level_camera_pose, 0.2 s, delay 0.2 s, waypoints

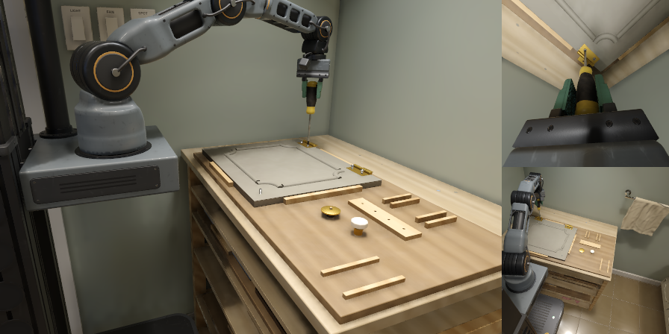R 191 160 1142, 0 100 -1, -97 0 24, 32. Base. Camera 362, 0 33 94, 100 -1 0
R548540535500600499403500524032 B500500500

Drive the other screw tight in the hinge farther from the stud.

R548539535499600499426500568001
